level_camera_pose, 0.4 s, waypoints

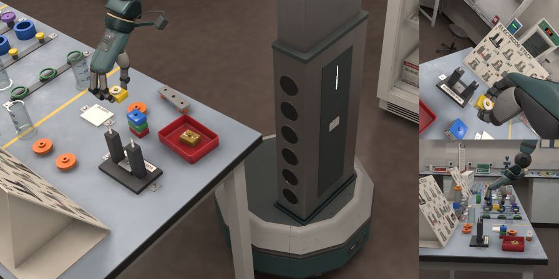R -289 812 1022, 0 100 0, -67 0 -74, 25, tips 15 27 124, 21 67 126, 4 68 125. Base. Camera 1826, -7 69 72, 99 10 0
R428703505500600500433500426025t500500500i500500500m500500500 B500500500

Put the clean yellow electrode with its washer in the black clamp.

R428703506500600500433500426010t501514496i499491497m500495498 B439500500
